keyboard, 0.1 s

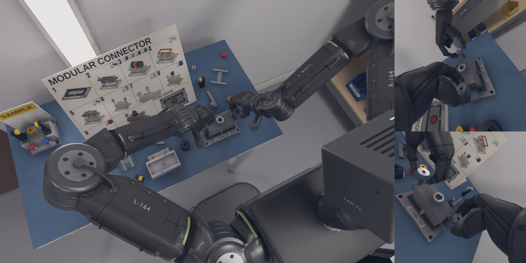R 175 770 365, 1 100 -1, -66 1 75, 28, tips 13 19 104, 20 59 105, 5 60 105, -8 35 49, -18 35 44. L 53 770 309, -1 100 -1, -72 -1 -70, 31, tips 13 -18 104, 20 -62 105, 5 -61 105, -8 -34 52, -18 -33 46. Base. Camera 1711, 4 94 35, 100 -4 0

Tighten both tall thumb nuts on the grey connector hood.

R> a1 q10 ring 0 0 2 L> a1 q10 x1
